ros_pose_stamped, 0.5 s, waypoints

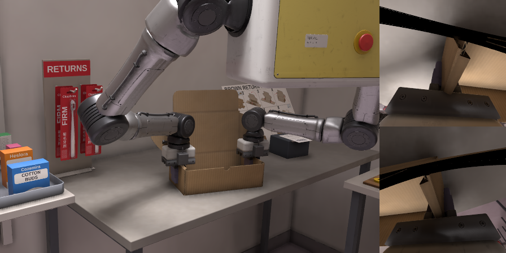R 436 -130 38, 1 0 -100, 2 -100 0, 9. L 429 135 32, 0 0 -100, 2 -100 0, 9. Base. Camera -763 542 496, 91 -34 -23, -34 -94 4
right_pose: {position: {x: 0.4363, y: -0.1300, z: 0.0377}, orientation: {x: 1.000, y: 0.008, z: 0.003, w: 0.001}}
right_gripper: {position: 0.0092}
left_pose: {position: {x: 0.4289, y: 0.1350, z: 0.0323}, orientation: {x: -1.000, y: -0.008, z: 0.000, w: 0.001}}
left_gripper: {position: 0.0088}
base: {forward: 0.0000, left: 0.0000, turn_left: 0.000}

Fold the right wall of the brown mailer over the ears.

right_pose: {position: {x: 0.4325, y: -0.1327, z: 0.0149}, orientation: {x: 1.000, y: 0.008, z: 0.001, w: 0.001}}
right_gripper: {position: 0.0067}
left_pose: {position: {x: 0.4273, y: 0.1355, z: 0.0233}, orientation: {x: -1.000, y: -0.007, z: -0.001, w: 0.001}}
left_gripper: {position: 0.0063}
base: {forward: -0.0005, left: -0.0002, turn_left: 0.000}
